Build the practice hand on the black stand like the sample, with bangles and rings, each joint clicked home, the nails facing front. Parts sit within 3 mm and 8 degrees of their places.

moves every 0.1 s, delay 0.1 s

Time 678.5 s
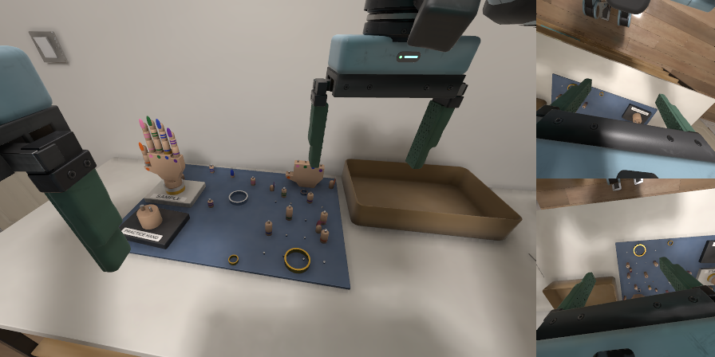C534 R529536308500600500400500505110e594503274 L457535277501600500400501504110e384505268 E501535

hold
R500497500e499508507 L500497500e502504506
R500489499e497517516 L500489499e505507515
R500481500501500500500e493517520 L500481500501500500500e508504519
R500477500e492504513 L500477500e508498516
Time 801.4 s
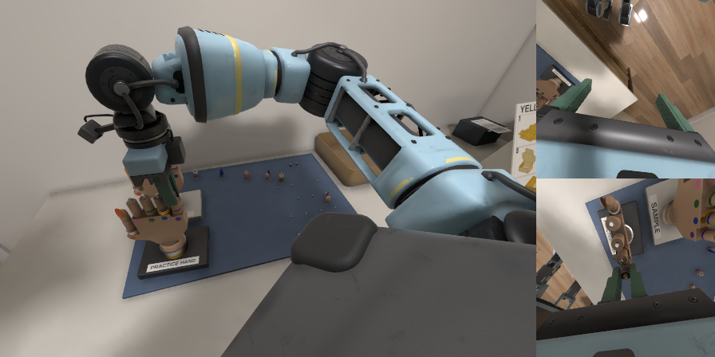C540 R454577326501600500483500599015e527529349 L432533227501600500438501422110e392515173 E448540

hold
hold
hold
hold
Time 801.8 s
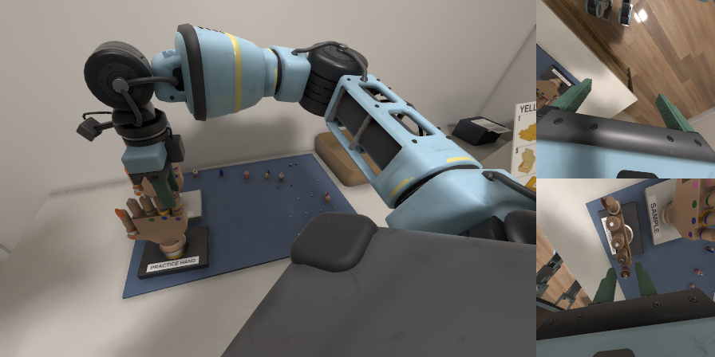C539 R454576326501600500483500599033e527528349 L432533227501600500438501422110e391515173 E448540

R500494500
R500480500
R502474510500501502500e508487499
R504479526499503506500
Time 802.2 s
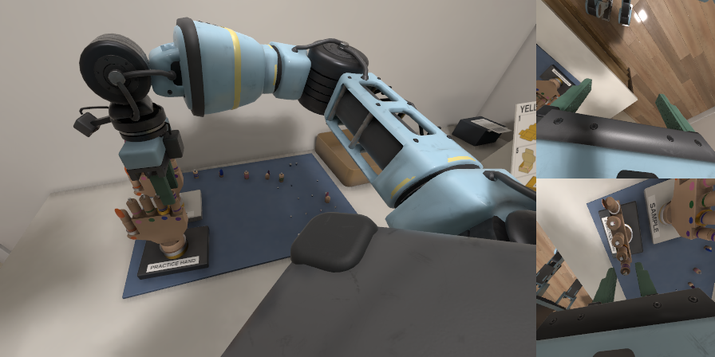C540 R454572326501600500483500599033e527527349 L432533227501600500438501422110e391515173 E448540

R505492540498505508497
R504507547499505509500
R500519549499505509500
R497525549499505509500
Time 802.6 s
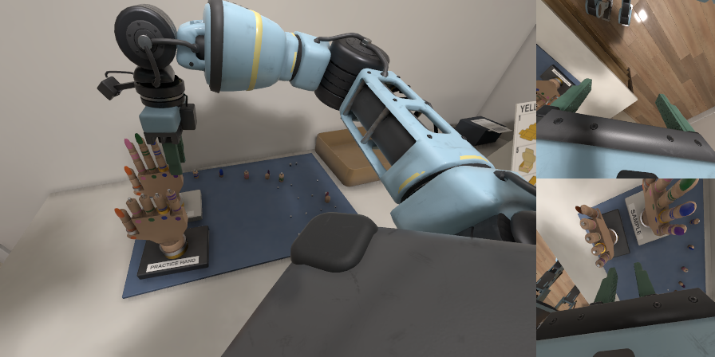C540 R456568341490600499489500599030e536527351 L432533227501600500438501422110e391515173 E448540

R494526547499504509500
R492527547500504509500
R489528545500505509500
R487529544500505509500e500512501
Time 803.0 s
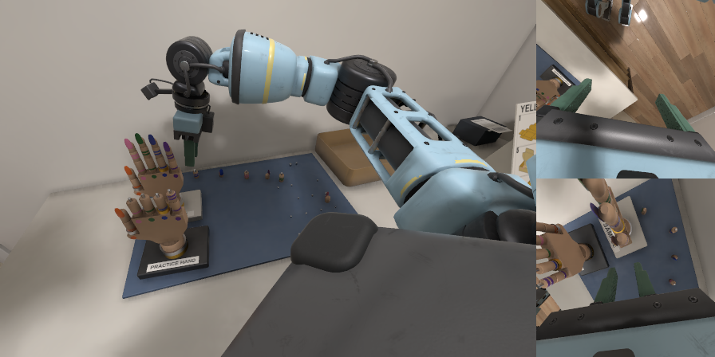C540 R454579362477597498495500600030e543535353 L432533227501600500438501422110e391515173 E448540

R484530543500505509500e495514500
R482530542501505509500e488518500
R480531539501505509500e483518499
R478530537501504509500
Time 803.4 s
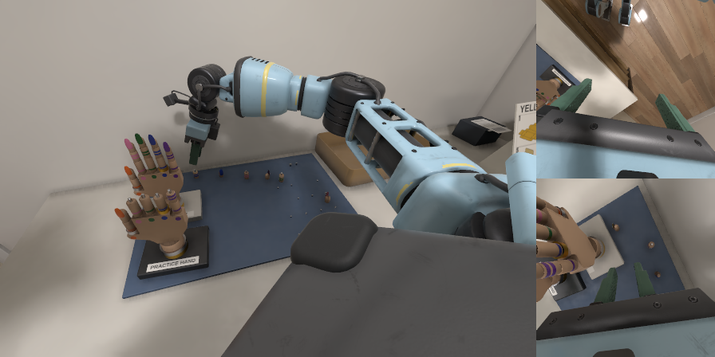C539 R449592381465594501503500600030e540542353 L432533227501600500438501422110e391515173 E448540

R480527530501504508500
R484525522501503507500
R488516513500502505500
R494508505
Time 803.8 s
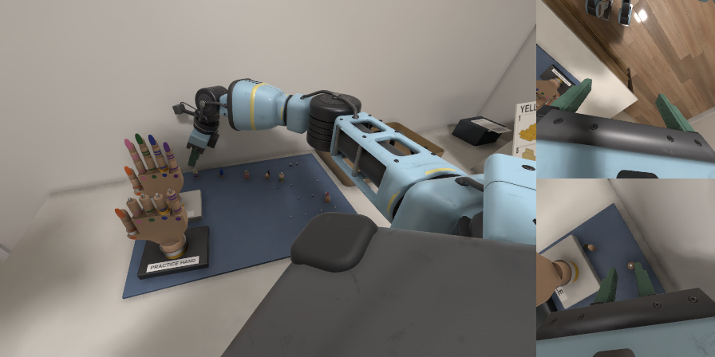C540 R442604395455589504508500600030e532550352 L432533227501600500438501422110e392515173 E448540

hold
hold
hold
R500512500
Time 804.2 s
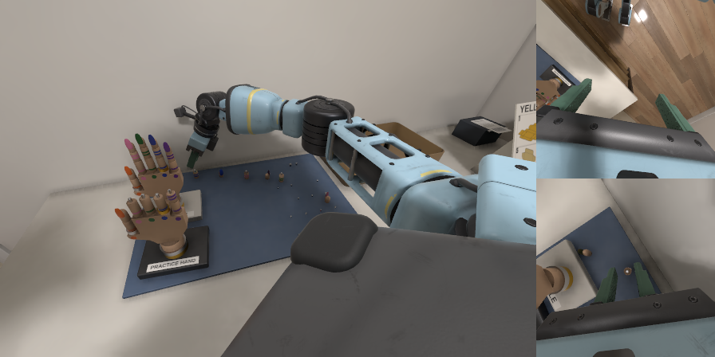C539 R440606396453588504509500600030e530551351 L432533227501600500438501422110e391515173 E448540

R499524499
R499526499
R500519500
R500514500
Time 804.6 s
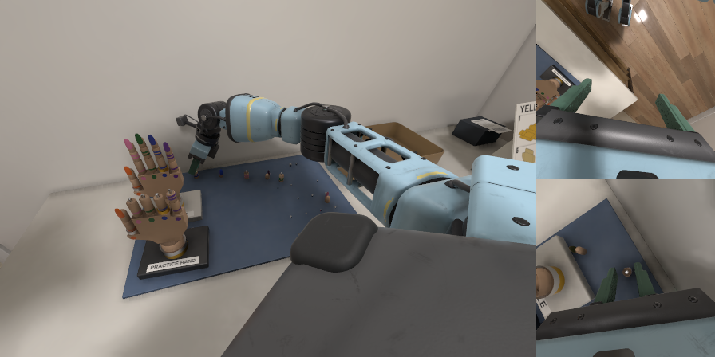C540 R440614396453588504509500600030e529555351 L432533227501600500438501422110e391515173 E448540

R500509500
R500504500
hold
hold
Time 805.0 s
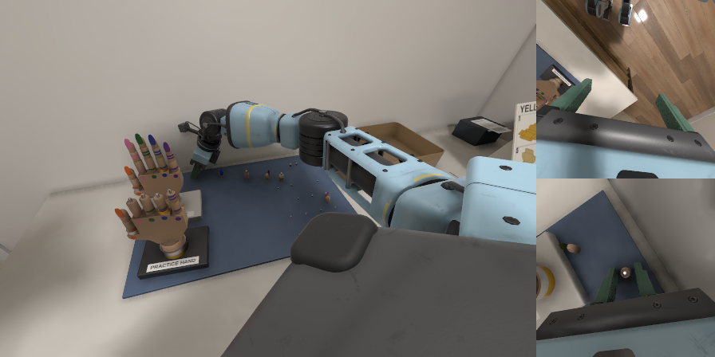C540 R440618396453588504509500600030e529557350 L432533227501600500438501422110e391515173 E448540

R500500500501500500470
hold
hold
hold
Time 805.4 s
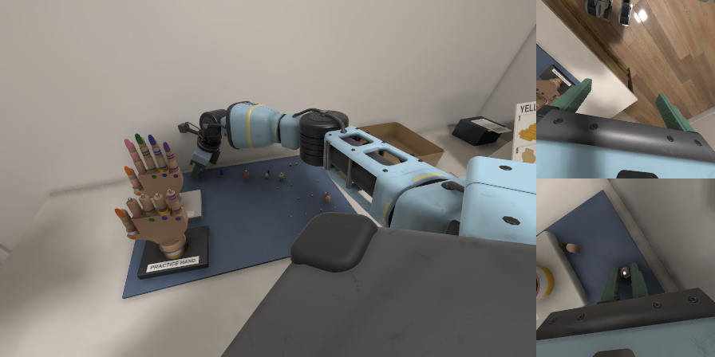C540 R440618396453588505509499600015e529557351 L432533227501600500438501422110e391515173 E448540

hold
hold
R501486498
R503472495500499500500
R508462486500497500500
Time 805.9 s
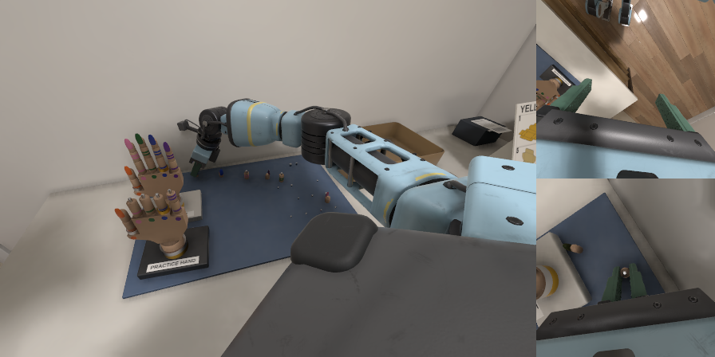C540 R440614395453588505509499600015e530556351 L432533227501600500438501422110e392515173 E448540

R514460476499496500500
R516460468499495500500
R516464463500495500500
R515466459500495500500e529482502
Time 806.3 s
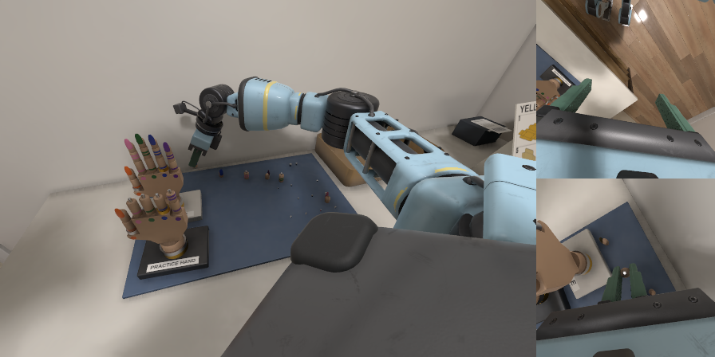C540 R445597384453588502503499600015e541548353 L432533227501600500438501422110e391515173 E448540

R513467457499496500500
R511468455499495499500
R509469454500495499500
R506470454500495500500
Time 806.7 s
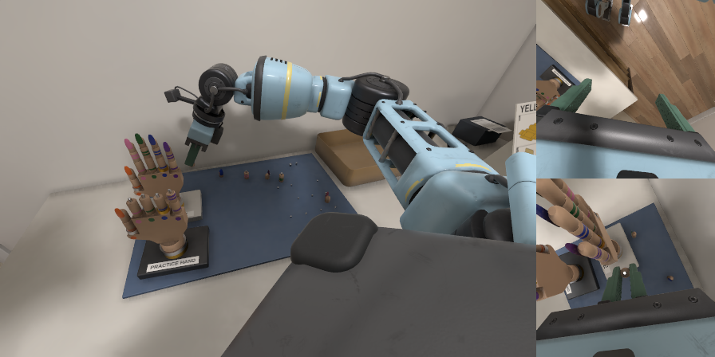C540 R450583366453588499496499600015e552542354 L432533227501600500438501422110e391515173 E448540

R503471452499495500500
R501472452499495500500
R499474451499496499500
R496476452500496500500
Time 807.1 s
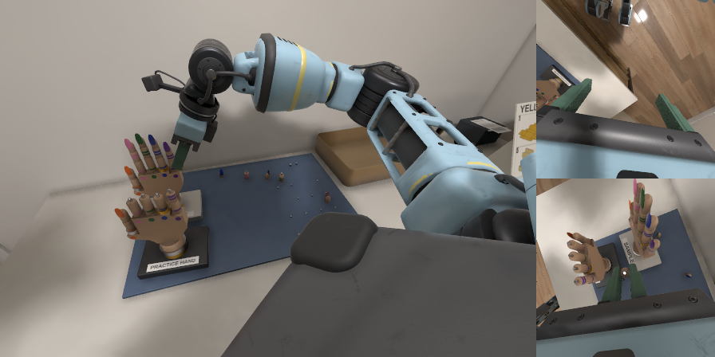C540 R451570345452588496490499599015e553537353 L432533227501600500438501422110e391515173 E448540

R493479455500496500500e484485498
R492486462500496500500e484487498
R493493472500497500500e485492498
R496498485e492497499
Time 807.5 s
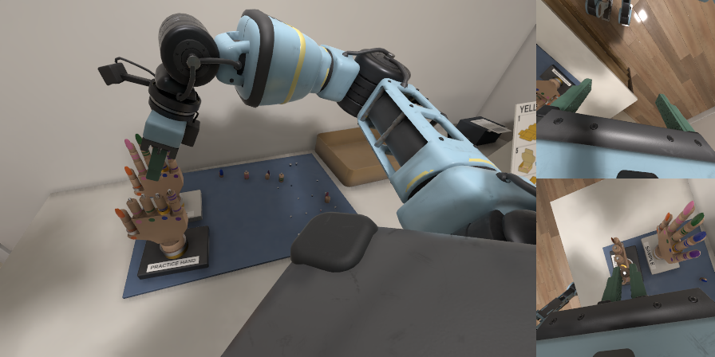C539 R448563327453588494484499599015e547532353 L432533227501600500438501422110e391515173 E448540

R498500495499499500500
hold
hold
R500508500
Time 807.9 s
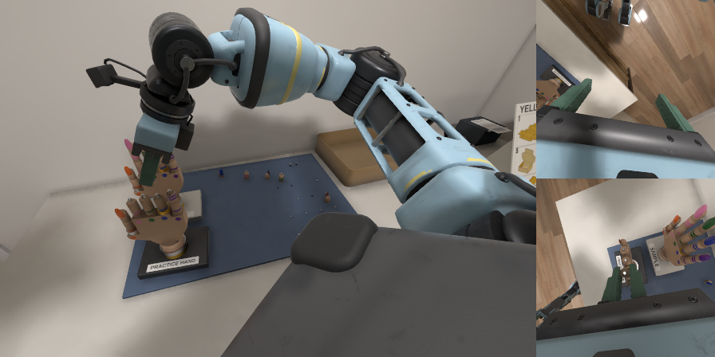C540 R447563325453588492483499599015e544531352 L432533227501600500438501422110e391515173 E448540

R500516500
R500517500
R500512501
R501507501
